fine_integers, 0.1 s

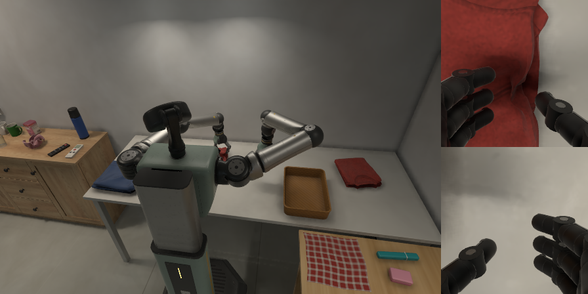R 464 -335 149, -1 8 -100, -15 99 8, 35, tips 0 -27 145, 23 25 146, 0 26 146, -23 26 147. L 670 -51 53, 1 -8 -100, -3 -100 8, 40, tips 0 29 145, 23 -27 146, 0 -28 146, -23 -27 146. Base. Camera -712 -354 1108, 79 18 -58, 18 -98 -7
46382,-33490,14907,2295,-31296,-1253,3473,0,-2673,14454,2303,2523,14627,0,2570,14629,-2303,2601,14678,66994,-5057,5328,30567,-427,131,3979,0,2932,14481,2303,-2688,14639,0,-2817,14631,-2303,-2727,14613,0,0,0

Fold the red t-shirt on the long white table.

46371,-33513,14904,2295,-31297,-1260,3480,0,-2718,14464,2303,2511,14633,0,2602,14634,-2303,2556,14656,67201,-5185,5607,31011,-409,47,4099,0,3015,14476,2303,-2788,14631,0,-2900,14624,-2303,-2844,14604,3,-9,5
